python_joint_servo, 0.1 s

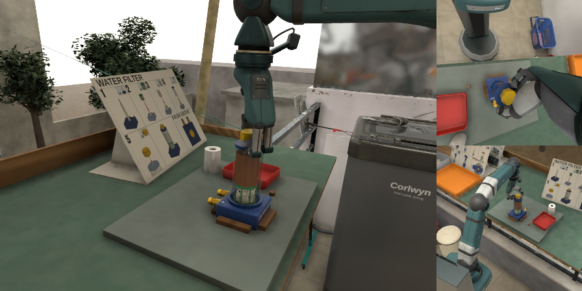R joints 1 22 70 88 -121, 582 -42 187, 31 -52 -80, -40 69 -60, 38, tips 15 19 125, 23 71 96, 4 73 100. Torso joints 572. Base. Camera 477 495 351, 28 -90 -32, -95 -31 4
arm.servo_j([0.010, 0.383, 1.214, 1.542, -2.114])
arm.gripper.move(0.038)
arm.move_thumb(0.015, 0.019, 0.125)
arm.move_index(0.023, 0.071, 0.096)
arm.move_middle(0.004, 0.073, 0.100)
torso.move(0.572)
base.move(0.000, 0.000, 0.000)

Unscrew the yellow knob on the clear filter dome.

arm.servo_j([0.015, 0.435, 1.136, 1.567, -1.656])
arm.move_thumb(0.015, 0.018, 0.124)
arm.move_middle(0.004, 0.074, 0.100)
base.move(0.000, 0.000, 0.001)
